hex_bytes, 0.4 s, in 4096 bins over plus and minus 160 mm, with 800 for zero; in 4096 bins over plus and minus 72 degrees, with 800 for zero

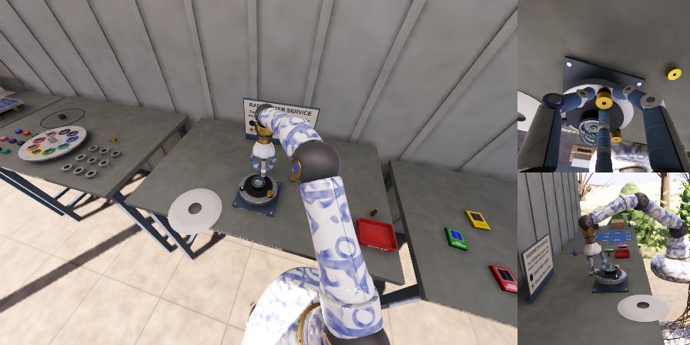R 17 586 538, -3 99 -13, 87 -4 -49, 31, tips 0 -23 146, 21 11 147, -20 12 147. Base. Head 17 48. Camera 673, 0 74 67, 100 0 0

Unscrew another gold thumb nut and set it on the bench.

80380780080080158FF5280084D7FC7BC7E07FE82F7E5800800800800800800
